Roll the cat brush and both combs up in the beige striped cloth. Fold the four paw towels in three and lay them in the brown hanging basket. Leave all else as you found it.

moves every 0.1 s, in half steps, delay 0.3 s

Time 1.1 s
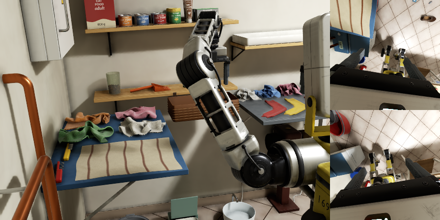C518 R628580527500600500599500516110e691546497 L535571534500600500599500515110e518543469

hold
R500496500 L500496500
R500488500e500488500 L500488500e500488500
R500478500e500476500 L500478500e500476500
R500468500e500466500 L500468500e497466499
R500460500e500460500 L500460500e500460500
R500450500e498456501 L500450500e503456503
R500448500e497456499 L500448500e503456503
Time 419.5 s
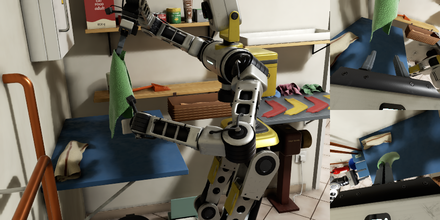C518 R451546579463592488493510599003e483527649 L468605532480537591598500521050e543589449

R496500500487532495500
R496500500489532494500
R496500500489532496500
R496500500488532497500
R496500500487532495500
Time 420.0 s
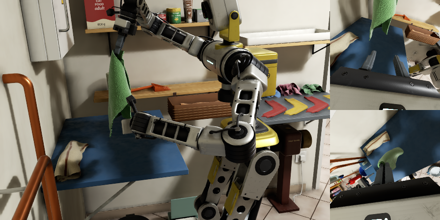C518 R450546579464593489524521595003e483526649 L468605532480537591598500521050e543589449

R496500500489532494500
R496500500489530496500
R498498501492518497500
R498498501497506499500
hold
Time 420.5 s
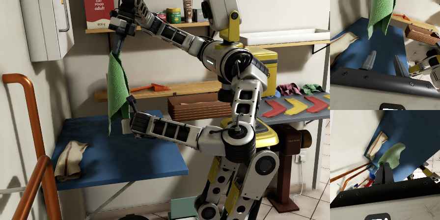C518 R448546579465593490552528581003e483526648 L468605532480537591598500521050e543589449

hold
hold
hold
hold
hold
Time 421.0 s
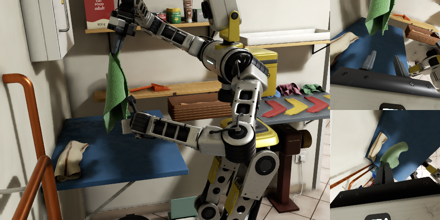C518 R448546579465593489556530577003e483526648 L468605532480537591598500521050e543589449

hold
hold
hold
hold
hold
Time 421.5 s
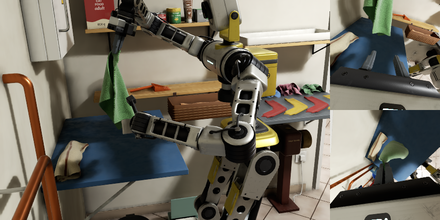C518 R448546579465593489556530577003e483526648 L468605532480537591598500521050e543589449

hold
hold
hold
hold
hold
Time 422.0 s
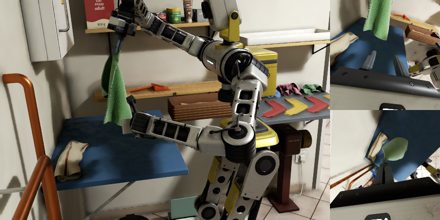C518 R448546579465593489556530577003e483526648 L468605532480537591598500521050e543589449

hold
hold
hold
hold
hold
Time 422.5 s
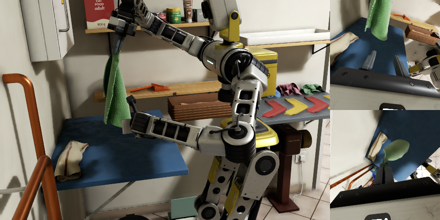C518 R448546579465593489556530577003e483526648 L468605532480537591598500521050e543589449

hold
hold
hold
hold
hold
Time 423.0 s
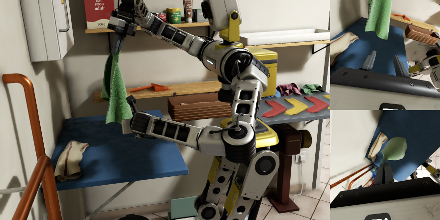C518 R448546579465593489556530577003e483526648 L468605532480537591598500521050e543589449

hold
hold
hold
hold
hold
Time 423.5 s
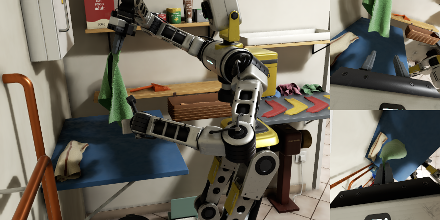C518 R448546579465593489556530577003e483526648 L468605532480537591598500521050e543589449

hold
hold
hold
hold
hold
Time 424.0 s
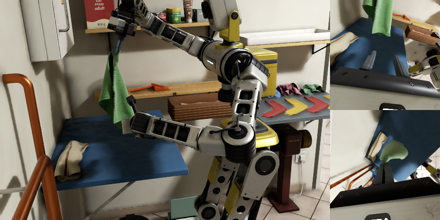C518 R448546579465593489556530577003e483526648 L468605532480537591598500521050e543589449

hold
hold
hold
hold
hold
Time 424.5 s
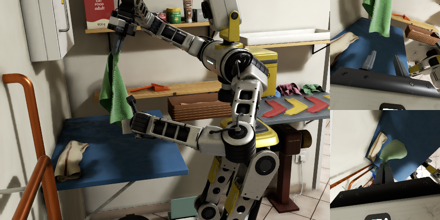C518 R448546579465593489556530577003e483526648 L468605532480537591598500521050e543589449

hold
hold
hold
hold
hold
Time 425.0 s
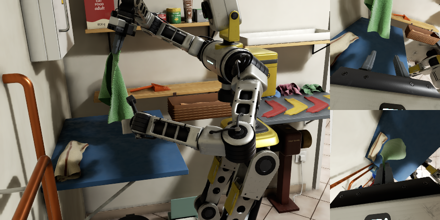C518 R448546579465593489556530577003e483526648 L468605532480537591598500521050e543589449

hold
hold
hold
hold
hold
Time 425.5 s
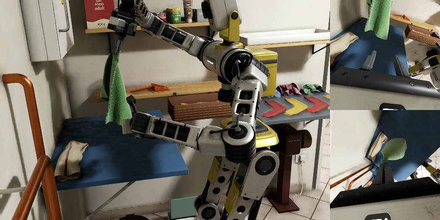C518 R448546579465593489556530577003e483526648 L468605532480537591598500521050e543589449

hold
hold
hold
hold
hold
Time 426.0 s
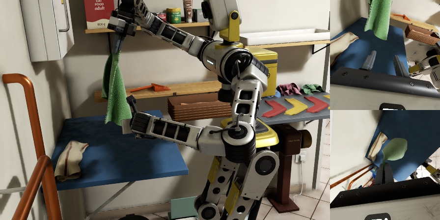C518 R448546579465593489556530577003e483526648 L468605532480537591598500521050e543589449

hold
hold
hold
hold
hold
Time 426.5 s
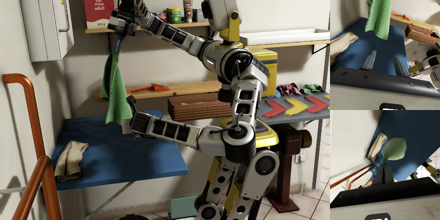C518 R448546579465593489556530577003e483526648 L468605532480537591598500521050e543589449

hold
hold
hold
hold
hold
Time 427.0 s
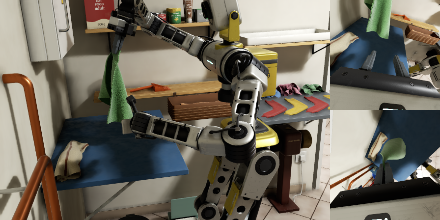C518 R448546579465593489556530577003e483526648 L468605532480537591598500521050e543589449

hold
hold
hold
hold
hold
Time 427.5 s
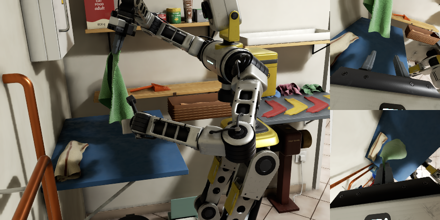C518 R448546579465593489556530577003e483526648 L468605532480537591598500521050e543589449

hold
hold
hold
R500500500500492500500e505498507
R501500502500482500500
R501500502500478500500
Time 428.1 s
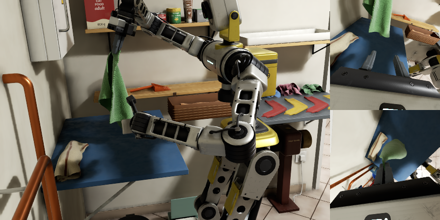C518 R448546579465593489556530577003e483526648 L468605532480537591598500521050e543589449

R503500501500476500500
R502502499500472500500
R504500498500470500500
R504500500500470500500
R503502501500470500500
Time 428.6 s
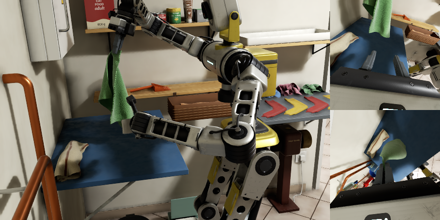C518 R448546579468593484541529586003e483528651 L468605532480537591598500521050e543589449

R503502501500468500500
R503500501500468500500
R504500500500470500500
R504500500500470500500
R504502500500470500500
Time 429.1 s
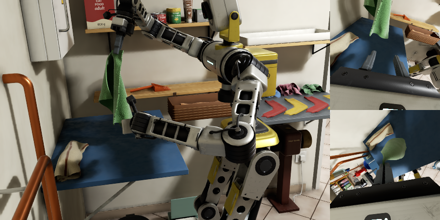C518 R449547579473593476517529594003e483530653 L468605532480537591598500521050e543589449

R505502502500470500500
R503502503500468500500e501504506
R503500503500468500500
R504500500500470500500
R504502498500470500500
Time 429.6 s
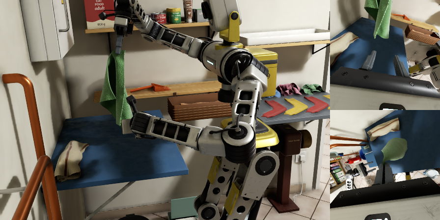C518 R450547579481593469490529595003e482533654 L468605532480537591598500521050e543589449

R504502498500468500500
R504502500500468500500
R504502500500470500500
R504500500500470500500
R503500501500470500500
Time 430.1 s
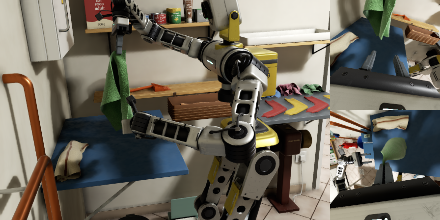C518 R451547580491593465463530588003e481535654 L468605532480537591598500521050e543589449

R503502501500470500500
R505502502500468500500
R505502502500468500500
R503502501500470500500e499492494
R503502501500470500500e502484495
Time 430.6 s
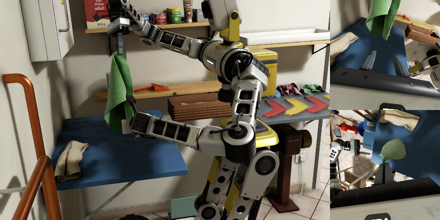C518 R452548580503593464437530572003e480538652 L468605532480537591598500521050e543589449

R503502501501472502500
R503506501501476502500e504488498
R503506501500478500500
R503506501500480500500
R502512499500486500500e500500500
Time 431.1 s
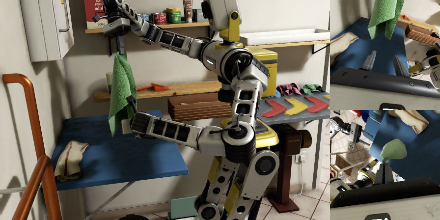C518 R453548580511593466421529554003e480536650 L468605532480537591598500521050e543589449

R500516500e499502503
R500516500e501508506
R500518500
R500518500
R500516500
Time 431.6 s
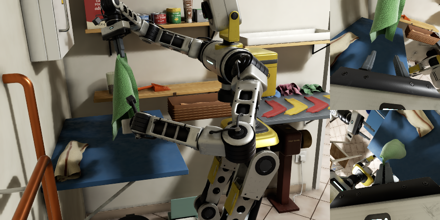C518 R454551580516593468414529542003e480535650 L468605532480537591598500521050e543589449

R500516500
R500516500
R500510500
hold
hold
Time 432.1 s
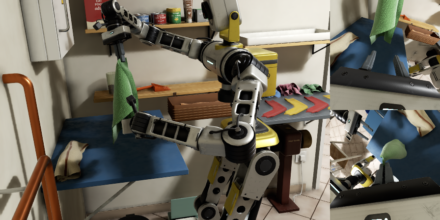C518 R454556580516593468414529542003e480538652 L468605532480537591598500521050e543589449

hold
hold
hold
hold
hold
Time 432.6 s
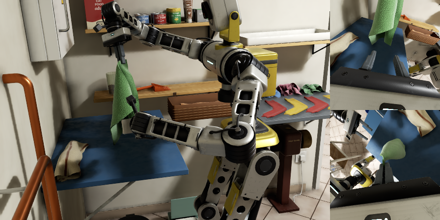C518 R454557580516593468414529542003e480539652 L468605532480537591598500521050e543589449

hold
hold
hold
R500500500500506500500 L501496506500494500497
R498500501500514500500 L501492513503486501500
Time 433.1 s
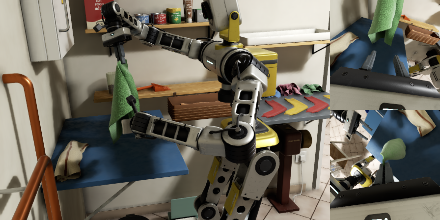C518 R454557580516593468414529542003e480539652 L468605532480537591598500521050e543589449

R498500501500518500500 L502492514503482503497
R498500501500518500500 L502492514503484503493
R497500499500518500500 L499492513503484503500
R496500500500518500500 L500492515503482503500
R497500499500522500500 L502490519503478503500e509482490
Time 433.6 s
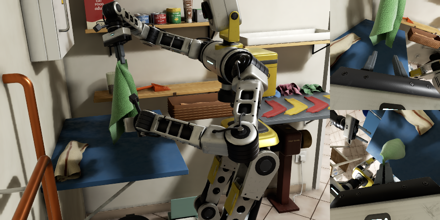C518 R454557580513593467418529549003e480538653 L468604535473536589596501529044e545588448

R497500499500528500500 L503488521503476503500
R496500500500528500500 L501486522503476503500
R496500502500526500500 L501488522505476502500
R497500499499526498500 L503488521506478504500
R497500499500524500500e509488509 L505488522506480504500
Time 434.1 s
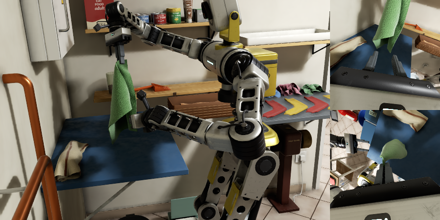C518 R453557580505593465431529567003e482538656 L469601540454532583588502548040e548584446

R496498500500522500500 L503488521505478502500
R498498501500518500500 L500488520503476503500
R498500501500514500500 L499488518503476503500
R498500501500512500500 L499488518504476505500
R499500498500512500500 L500488520504476505500
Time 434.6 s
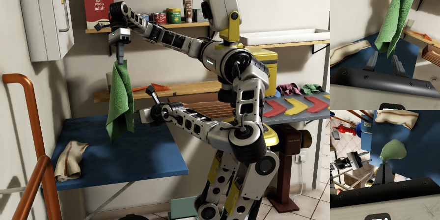C518 R452557580498593464446529579003e483536658 L470598545439527574577501563040e549590449

R499500498500512500500 L500488520505476502500
R498500501500510500500 L500490515505480502500
L500494509501488502500
R500500500
L500500500500500500500
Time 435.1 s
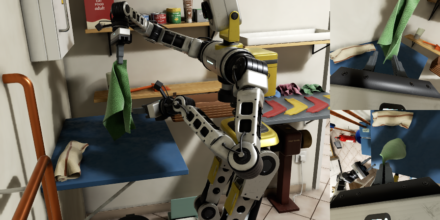C518 R451557580494593465456529585003e484536658 L470594550423522560562500579040e551610463

hold
hold
hold
hold
hold
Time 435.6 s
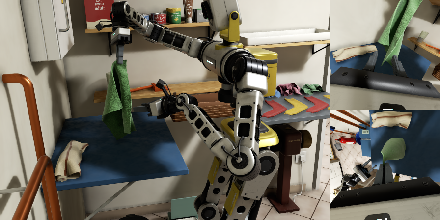C518 R451557580493593465458529586003e484536658 L470594551420521556557500582040e551614467

hold
hold
hold
hold
hold
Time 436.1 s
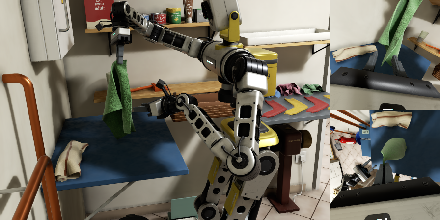C518 R451557580493593465458529586003e484536658 L470594551420521556557500582040e551614467

hold
hold
hold
hold
hold
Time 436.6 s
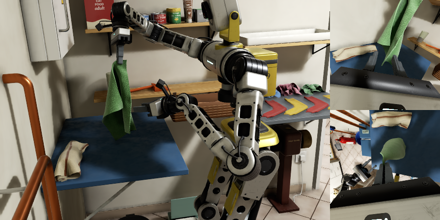C518 R451557580493593465458529586003e484536658 L470594551420521556557500582040e551614467

hold
hold
hold
hold
hold
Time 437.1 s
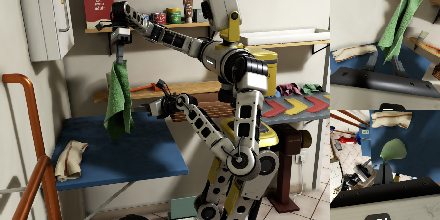C518 R451557580493593465458529586003e484536658 L470594551420521556557500582040e551614467

hold
hold
hold
R500500500500490500500 L497508497497512499500
R500500500500480500500 L493514494495522498500
R499500498500474500500 L491516491494526496500
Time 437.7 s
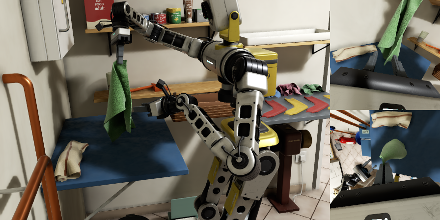C518 R451557580493593465458529586003e484536658 L470594551420521556557500582040e551614467

R500498500500474500500 L494516492494528496500
R500498500500474500500 L495516489494528496500
R500498500500474500500 L493516490494528496500
R500500500500472500500 L493514490497526497500
R500500500500470500500 L493514490497524497500
